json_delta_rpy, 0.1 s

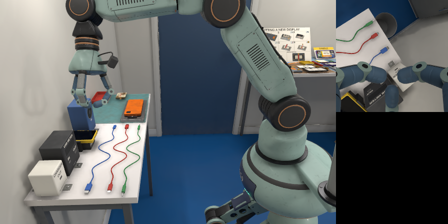R 543 76 256, 2 38 -93, 88 43 20, 17, tips 0 -16 133, 14 8 132, -14 8 132. Base. Camera 352 607 516, -3 -88 -47, -100 4 -2

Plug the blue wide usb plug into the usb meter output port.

{"arm": {"position": {"x": 0.1, "y": -0.6, "z": -8.4}}}
